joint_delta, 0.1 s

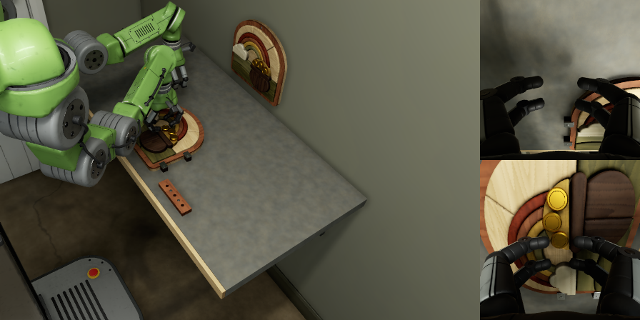R joints -40 17 37 47 136 125 -4, 476 132 31, 0 0 -100, -100 0 0, 30, tips 19 -21 130, 18 25 130, -18 21 131, -18 -21 131. L joints 10 18 48 33 138 122 -143, 603 291 54, 0 0 -100, -2 -100 0, 45, tips 18 30 131, 18 -30 130, -18 -31 130, -18 31 130. Torso joints 768. Base. Camera -15 -805 984, 47 51 -72, 80 -58 10

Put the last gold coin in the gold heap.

R500500500500500500500499t500499500i500498500m500500500r500500500 Lt500500500i500500500m500500500r500500500 B500500500
